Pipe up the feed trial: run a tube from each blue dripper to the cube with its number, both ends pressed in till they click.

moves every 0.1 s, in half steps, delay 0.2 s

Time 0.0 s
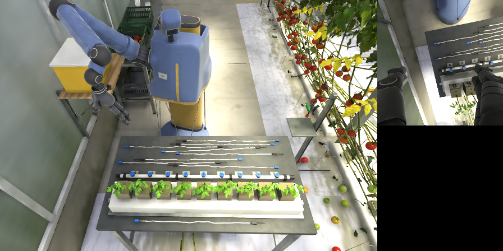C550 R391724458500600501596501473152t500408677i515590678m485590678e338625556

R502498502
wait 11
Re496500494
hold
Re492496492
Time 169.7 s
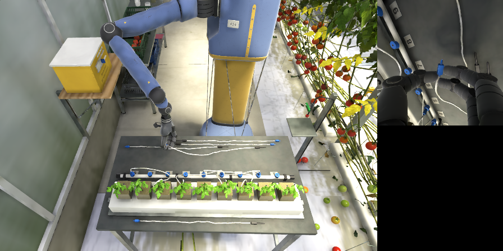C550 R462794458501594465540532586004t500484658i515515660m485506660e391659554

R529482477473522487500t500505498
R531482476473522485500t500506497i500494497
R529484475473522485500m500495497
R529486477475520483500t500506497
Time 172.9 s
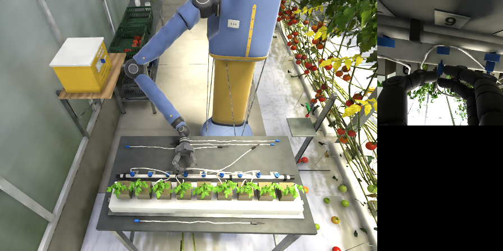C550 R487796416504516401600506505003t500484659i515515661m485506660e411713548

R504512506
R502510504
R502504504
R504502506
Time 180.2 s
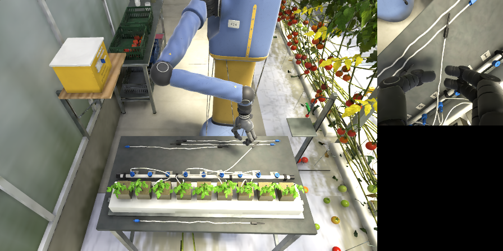C550 R575789464506598480569482430017t500479659i515519660m485519660e466675485

R549542514518512503500
R530550509510506500500
R512546505
R504534502
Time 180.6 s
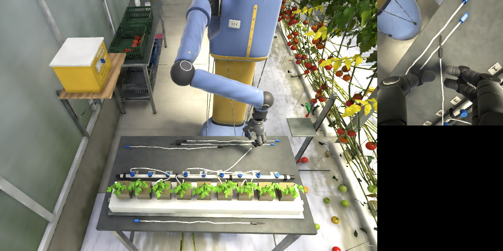C550 R589797468499600498559499419017t500479659i515519660m485519660e489671478

R502516502
hold
R504498502
hold
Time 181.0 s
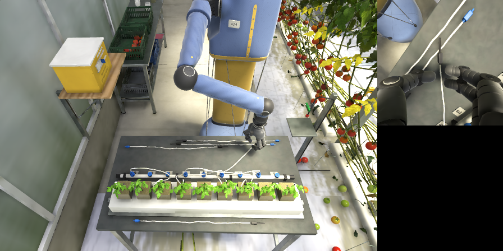C550 R590805469500600500559500419017t500479659i515519660m485519660e491677478

hold
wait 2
R504518504500496500500
R508536506500492500500e512522503
R508538506500490500500e514516501
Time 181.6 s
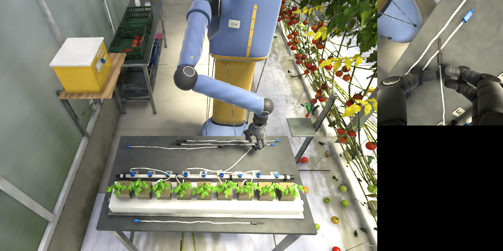C550 R590805469500600500559500419017t500479659i515519660m485519660e491677478

R506530502500492500500e508516502
R504524504
R502518504
R502516502
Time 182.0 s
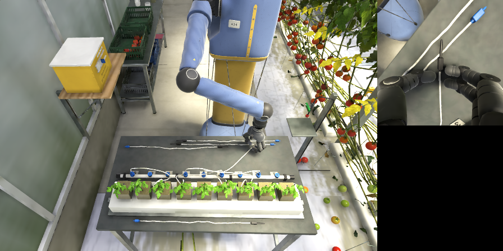C550 R591814470500600501564501423017t500479659i515519660m485519660e494681479

R502514500
R506510498
R508506496
R506502496
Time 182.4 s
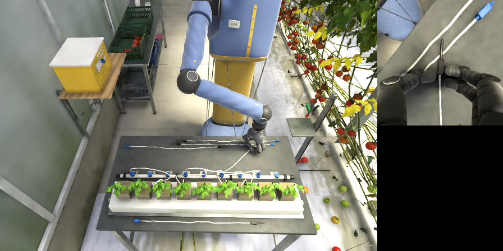C550 R591817470500600500564500423017t500479659i515519660m485519660e494684479

hold
hold
hold
hold
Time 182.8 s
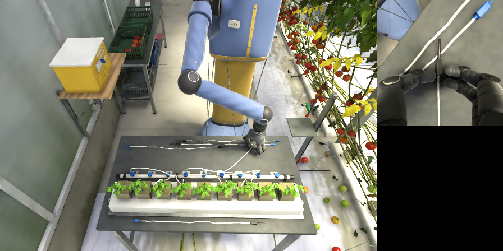C550 R592818469500600500564500423017t500479659i515519660m485519660e495685479

R502502502
R504506502t500505500i500496500m500496500
R504506502i500495500m500495500
Rt500505500
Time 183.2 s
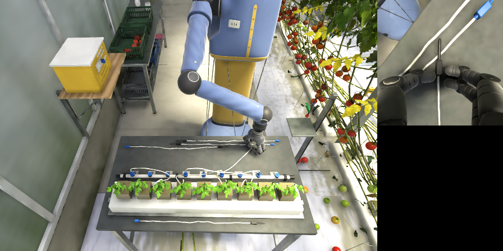C550 R592819469500600500564500423017t500479659i515519660m485519660e495685480

Rt500503500i500496500m500496500
Rt500498500i500501500m500496500
Rm500496500
Rm500496501
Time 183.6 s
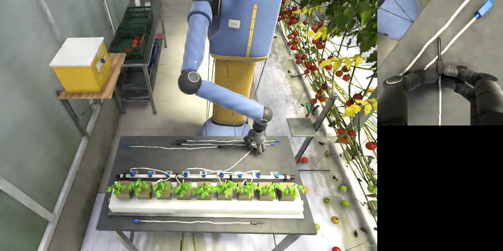C550 R593819469500600500564500423007t500484658i515515660m485514659e496686480

R500502504m500496501
Rm500496501
Ri500501501m500496501
Rm500496501
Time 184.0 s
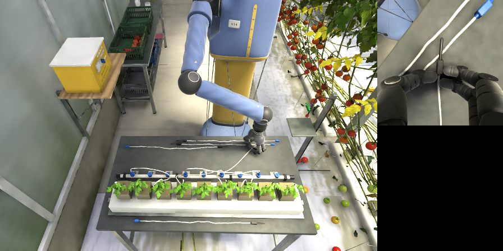C550 R593819469500600500564500423007t500482658i515515659m485509659e496686480

Rm500496501
Rt500501500m500501500
Rt500504499i500498499m500499499
Rt500507498i500496499m500498498
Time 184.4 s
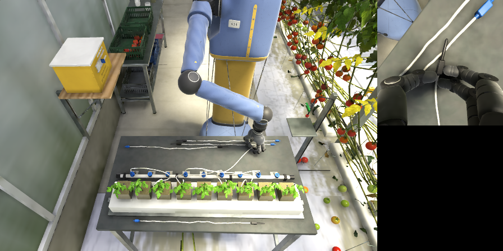C550 R593819469500600500564500423006t500482658i515516659m485505660e496686480

Rm500497498
Ri500496499
Rt500505498i500496499m500496499
hold
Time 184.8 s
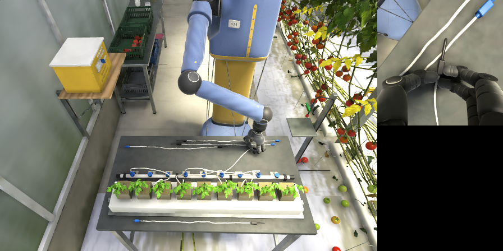C550 R593819469500600500564500423002t500485658i515514659m485505659e496686480

Ri500496499
Rt500505498
R502500502
R500488502
R496472502
R486458499t500504498i500497499e480468495
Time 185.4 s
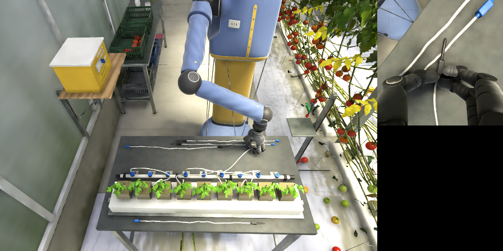C550 R593819469500600500564500423002t500485658i515514659m485505659e496686480

R474450499498498500500t500502499i500498500m500498499
R456444496496498502500
R438442493494496502500
R424444492492492502500t500503499i500497499
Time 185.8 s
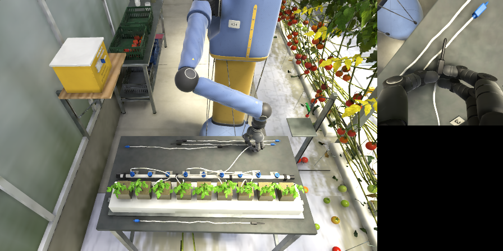C550 R589811469500600499564499423002t500485658i515514660m485505660e491679479

R414448490486490503500m500497499e423446514
R410454490484490505500e427444516
R407456487482488507500m500498499
R405460487482488507500
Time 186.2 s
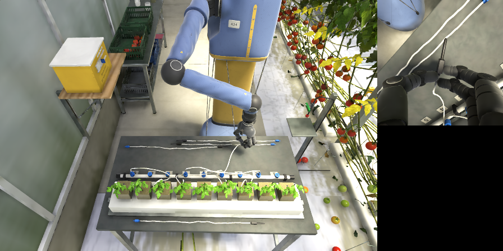C550 R572799466499600491568494427002t500485659i515514660m485505660e475668481

R405464485482488507500m500498499
R405468485480488509500e418466536
R403468483480488509500e420466542
R405470481482488509500e416470546
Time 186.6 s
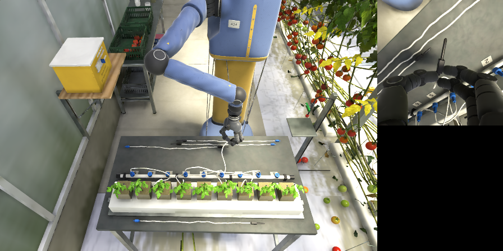C550 R550790462497597477575487435002t500485659i515514660m485505660e456659488

R403472483482488509500e411478556
R403470481480488509500e409478562
R403472479479488511500e415486568
R405472477481488511500e414490574
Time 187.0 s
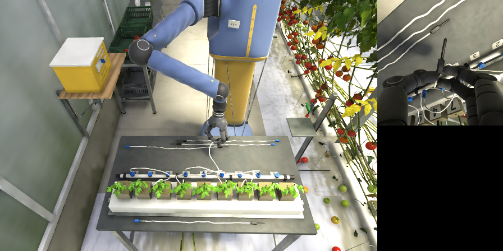C550 R528784458494592462582483445002t500485659i515514660m485505660e438652498

R405472477481490511500e412492580
R403472475481490511500t500504498e416492586
R405472471479490511500i500496499m500497498e417496592
R407474469479488511500t500505498m500496498e419502600
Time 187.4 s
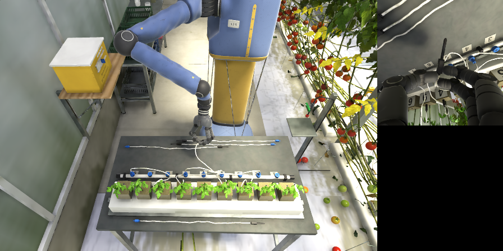C550 R506778452491585449588482455002t500485659i515514660m485505660e419648514

R410468463479490511500t500505497i500495498e425504598
R412472462481490511500t500506497m500495498e429528607
R412468458481490513500t500507496i500494497m500495497e437530603
R412470454479490513500
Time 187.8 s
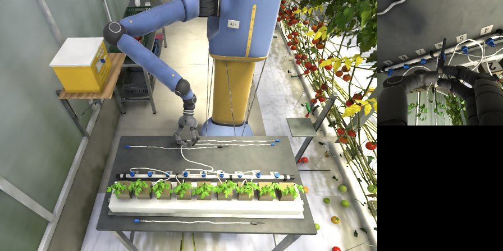C550 R484772444489576436592484465002t500485659i515514660m485505660e403647533

R416468448479490511500m500495497e460528586
R421468446479490513500e466528572
R423470442479492513500e480516547
R425470434479492513500e489508527
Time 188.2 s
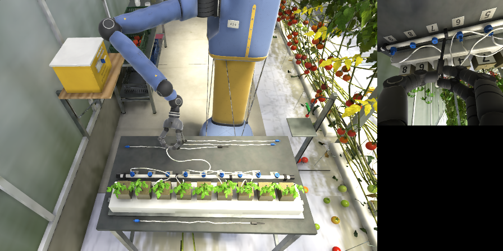C550 R465765433487566426596489473001t500485659i515513660m485504660e391652553

R431472431479492515500e496504510
R436474427479492515500e500520502
R440478421479492515500e502536500
R444482417481494513500e511532479
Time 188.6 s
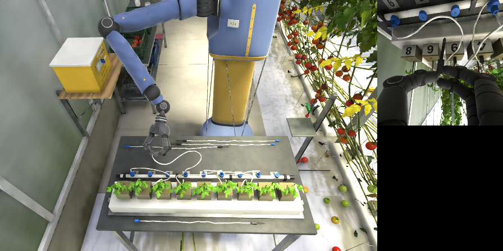C550 R447759418485553417598497480001t500485659i515513660m485504660e389653559

R452490416484496509500e520518459
R468500422490496507500
R481508435494498504500
R490516451496500502500
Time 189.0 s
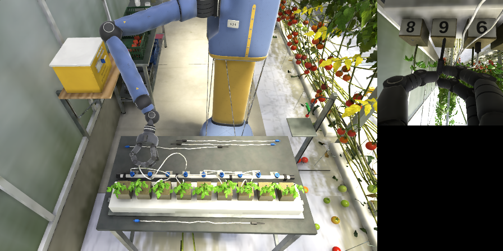C550 R433756400484541410599504484001t500485659i515513660m485504660e391658555

R496520466
R503520478t500506497i500496498m500496498
R503518488t500504498i500497499m500497499
R504510496t500503498i500498499m500498499
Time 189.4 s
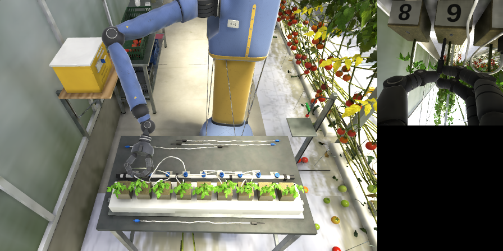C550 R429760388484538409599506485001t500485659i515513660m485504660e395662547

hold
hold
Rt500504498
hold
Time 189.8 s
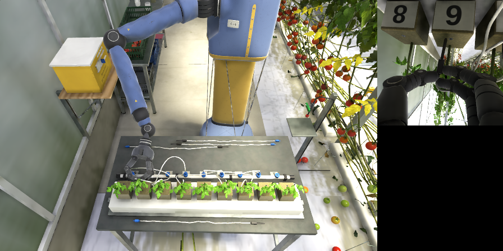C550 R429763386484538409599506485001t500485659i515513660m485504660e396664545

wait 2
R516494495488498509500e513518481
R528494491475496517500e524530469
R522500497477496513500i500497499m500497499e519542479
R510500504484498505500t500505498i500496499e510540495
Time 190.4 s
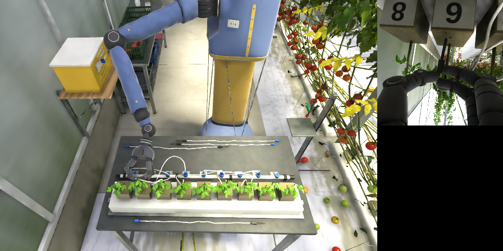C550 R431762385484534407599508486001t500485659i515513660m485504660e397665544

R502506510490500504500t500506497i500496498m500496498e506540502
R502506510490500502500t500505497e506538504
R504504508490502498500t500504498i500497499m500497499
R504504506490502496500
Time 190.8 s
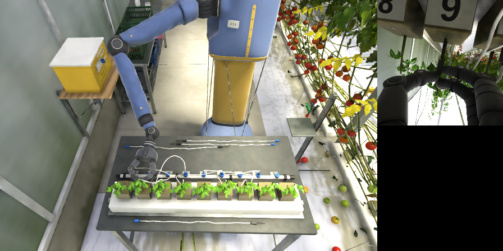C550 R433763385484522404598512486001t500485659i515513660m485504660e399672542

R504504504488500495500
R504504506488500495500
R504500504m500497498
hold
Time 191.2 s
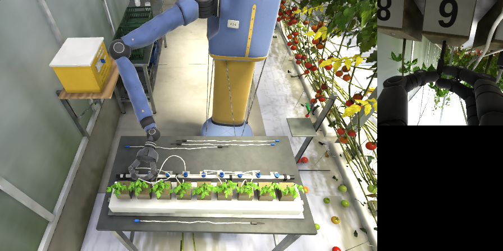C550 R433765387483515403598508485001t500485659i515513660m485504661e400678542

hold
R504500506492500502500t500506497i500495498m500495497
R504502510486500501500t500512493i500491495m500491494
R504510510486502501500t500519487i500485491m500485490
